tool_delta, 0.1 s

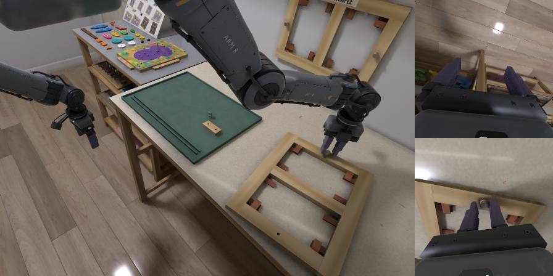R 439 553 538, -1 100 -1, 96 0 -29, 26. L -447 701 693, 0 100 0, -75 0 66, 94. Base. Camera 1395, 4 69 72, 100 -6 0

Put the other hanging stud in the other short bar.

R502486476500500500500 L500500500 B500500500
